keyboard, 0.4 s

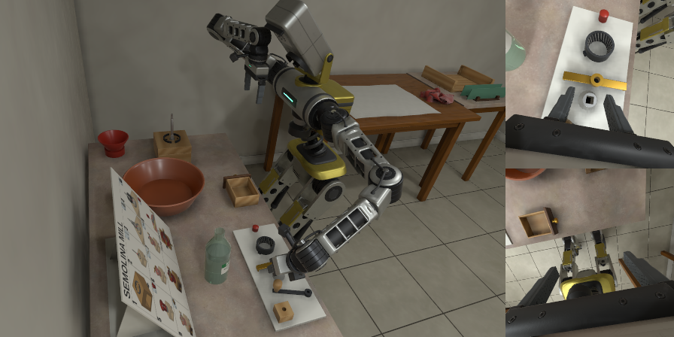R 66 542 1263, 0 100 0, -37 0 93, 110. L 177 807 682, -19 84 51, 94 0 35, 50. Base. Camera 856, 7 57 82, 99 -12 0

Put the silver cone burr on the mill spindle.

L> x35
